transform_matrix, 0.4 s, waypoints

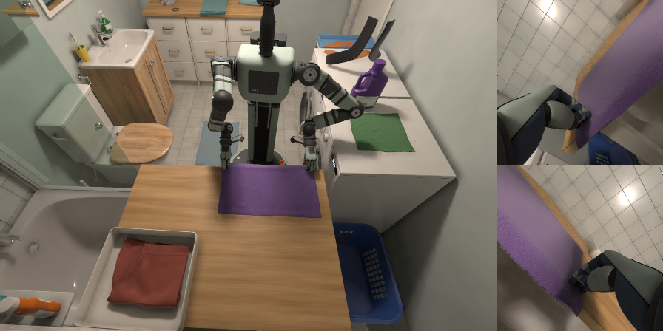R 434 -139 833, 42 3 -90, 90 9 43, 0, tips 11 52 98, 17 35 102, 3 41 105, -11 38 103. L 390 272 833, 44 6 -90, -89 -14 -44, 0, tips 11 -43 101, 18 -36 103, 3 -40 105, -11 -38 102. Base. Camera 1110 62 1821, -58 -8 -81, -13 99 0
right matrix: -0.098 0.900 0.425 0.434 0.995 0.094 0.030 -0.139 -0.013 0.426 -0.905 0.833; gripper: 0.000; thumb: 0.011 0.052 0.098; index: 0.017 0.035 0.102; middle: 0.003 0.041 0.105; ring: -0.011 0.038 0.103
left matrix: 0.151 -0.888 0.435 0.390 -0.989 -0.137 0.064 0.272 0.003 -0.440 -0.898 0.833; gripper: 0.000; thumb: 0.011 -0.043 0.101; index: 0.018 -0.036 0.103; middle: 0.003 -0.040 0.105; ring: -0.011 -0.038 0.102
base: 0.000 0.000 0.000

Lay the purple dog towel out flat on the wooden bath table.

right matrix: -0.098 0.900 0.424 0.429 0.995 0.094 0.030 -0.145 -0.013 0.425 -0.905 0.831; thumb: 0.018 0.074 0.079; index: 0.014 0.016 0.089; middle: 0.005 0.028 0.097
left matrix: 0.148 -0.889 0.433 0.384 -0.989 -0.135 0.061 0.267 0.004 -0.437 -0.899 0.832; thumb: 0.019 -0.073 0.077; index: 0.014 -0.014 0.088; middle: 0.004 -0.028 0.097
